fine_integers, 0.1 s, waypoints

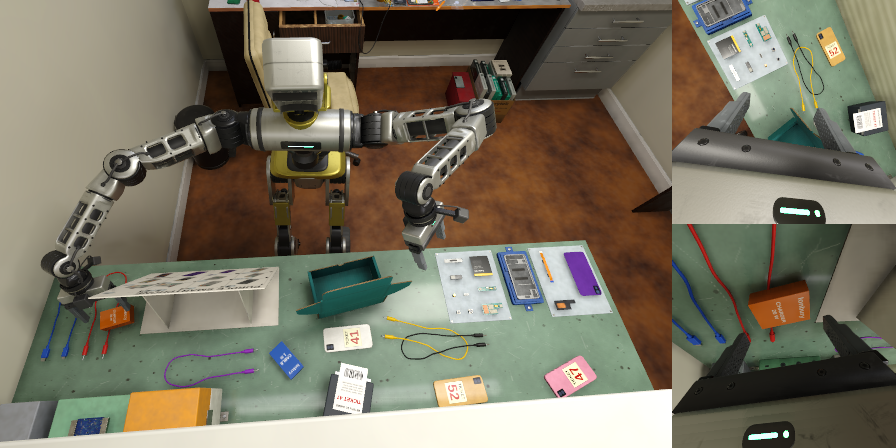R 544 -568 73, 37 11 -92, -30 95 0, 103. L 445 336 324, 27 39 -88, 82 -57 0, 89. Base. Camera 759 81 1056, -46 2 -89, 0 100 3
54370,-56755,7268,-4166,27155,798,10300,44475,33641,32414,-25233,-13118,-6361,8947,0,0,0

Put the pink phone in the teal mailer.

54346,-56752,4506,-4397,27094,789,10300,44497,33618,32376,-25274,-13087,-6341,8947,1,-1,0
